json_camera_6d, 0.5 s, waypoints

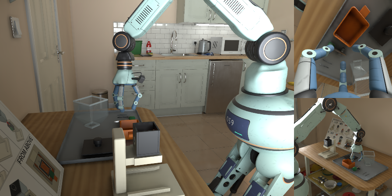R -88 36 831, -1 99 15, -94 4 -33, 54, tips 0 -35 146, 30 17 147, -31 18 146. Base. Camera 361, 1 -96 -28
{"arm": {"position": [-0.088, 0.036, 0.831], "rotation": [0.335, 0.139, -0.932, -0.942, 0.042, -0.333], "gripper": 0.054, "thumb": [0.000, -0.035, 0.146], "index": [0.030, 0.017, 0.147], "middle": [-0.031, 0.018, 0.146]}, "base": [0.000, 0.000, 0.000]}

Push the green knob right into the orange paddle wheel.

{"arm": {"position": [-0.054, 0.027, 0.862], "rotation": [0.264, 0.256, -0.930, -0.964, 0.034, -0.265], "gripper": 0.044, "thumb": [0.000, -0.034, 0.147], "index": [0.029, 0.016, 0.146], "middle": [-0.029, 0.017, 0.146]}, "base": [0.000, 0.000, 0.000]}
